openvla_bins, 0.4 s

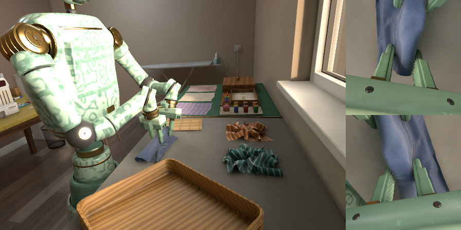R -68 109 987, 17 87 46, 85 11 -52, 28. L -30 84 1046, -11 99 5, -84 -12 52, 27. Base. Camera 454, -8 -94 -33

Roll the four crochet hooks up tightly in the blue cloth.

120 111 119 130 118 129 58 118 111 120 130 117 129 57 128 128 128
